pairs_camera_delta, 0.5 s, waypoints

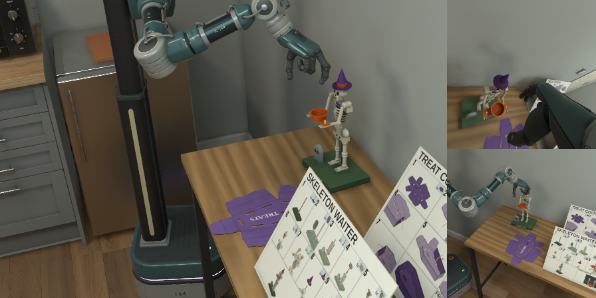R 224 -195 1735, 8 86 50, 91 14 -39, 75, tips 14 1 124, 23 91 126, 6 92 125, -10 40 66, -21 39 59. Base. Camera 1903, -8 -85 -51

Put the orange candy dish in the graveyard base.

position x=-2 y=-1 z=-2 rotation rx=+0.0 ry=+0.0 rz=+0.1 grip=+1 thumb thumb_x=+0 thumb_y=+0 thumb_z=+0 index index_x=+0 index_y=+0 index_z=+0 middle middle_x=+0 middle_y=+0 middle_z=+0 ring ring_x=+0 ring_y=+0 ring_z=+0 little little_x=+0 little_y=+0 little_z=-1 | base forward=+0 left=+0 turn_left=+0.0
